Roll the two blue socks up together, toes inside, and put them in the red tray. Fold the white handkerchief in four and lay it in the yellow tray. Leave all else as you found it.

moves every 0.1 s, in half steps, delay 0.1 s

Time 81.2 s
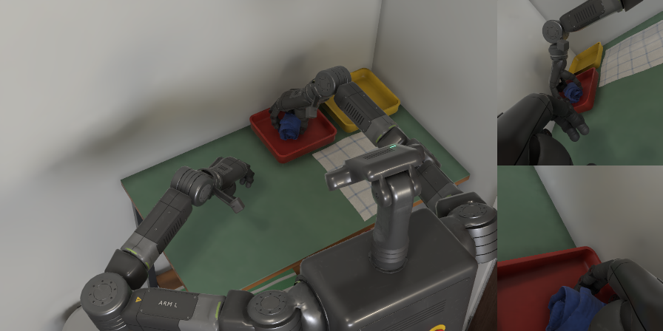C549 R529889621500600500408500540053t515513625i524580625m506580625r490541565l478539559e599849553 L496862544515597522446526420034t515478625i524429625m507428625r490460566l478461559e436831449

R500494500
R501490498
R501486498
R502482499
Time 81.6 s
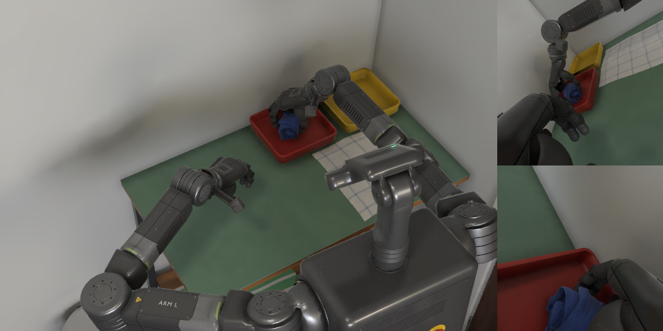C549 R529888621500600500408500540053t515513625i524580625m506580625r490541565l478539559e599848553 L496862544515597522446526420034t515478625i524429625m507428625r490460566l478461559e436831449

R502478499 L502498499
R505474497502504501500 L508498500498494501500
R507472496501508502500 L518498501495488503500
R514468494503512505500 L529496502493480502500
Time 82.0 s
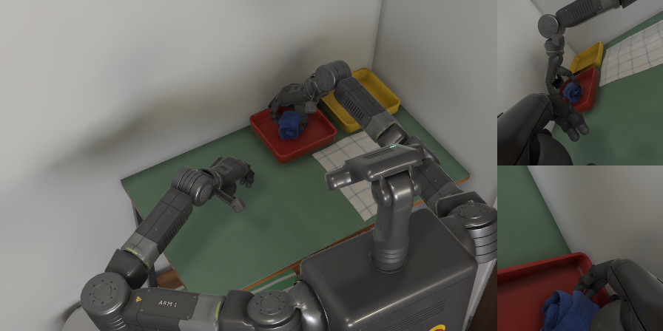C549 R529883622500600501409499541053t515513625i524580625m506580625r490541565l478539559e599848554 L497863544514597521447525419034t515478625i524429625m506428625r490460566l478461559e436831449

R519460491504514507500 L538496504491472504500
R520456489506518510500 L544496506488468505500
R520458489506520510500 L546496506488466505500
R519458491504518509500 L542498505488466505500
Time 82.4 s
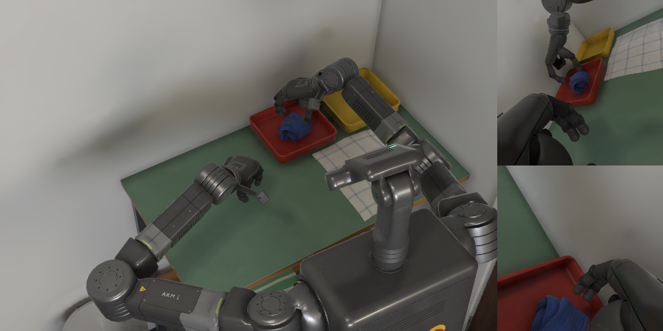C549 R532876620495600504414493550053t515513625i524580625m506580625r490541565l478539559e607851553 L504862545508598516463518409034t515478625i524429625m506428625r490460566l478461559e439830457

R517462490504516507500 L538496506491468504500
R515470492503514505500 L530496504493476502500
R510480494501508504500 L520496501495484503500
R503488497501504502500
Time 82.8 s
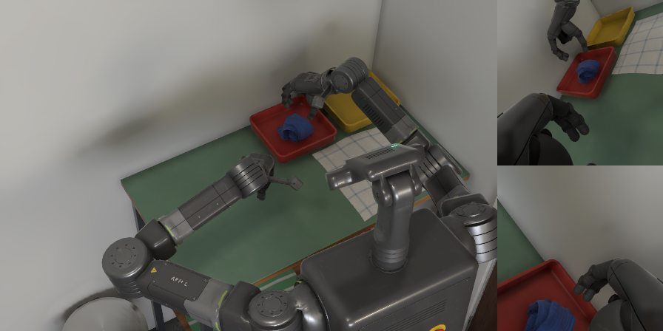C549 R535868619490599508421487560053t515513625i524580625m506580625r490541565l478539559e612853552 L512862547502599510484510402034t515478625i524429625m507428625r490460566l478461559e445830469

L502498499
L501500498500500500500
R501498498
L501498498
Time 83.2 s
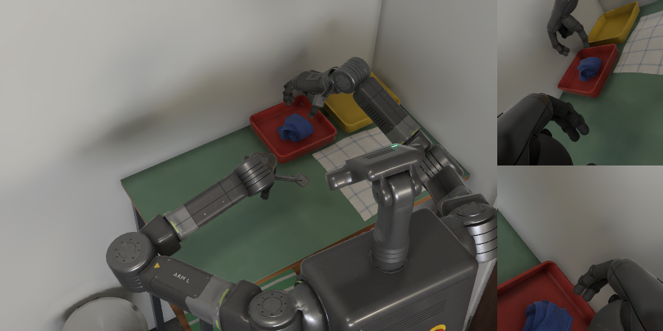C549 R536867618489599509423486562053t515513625i524580625m506580625r490541565l478539559e613854552 L513862547501600509487509401034t515478625i524429625m507428625r490460566l478461559e446830472

hold
hold
hold
Re485508496
Re468522487
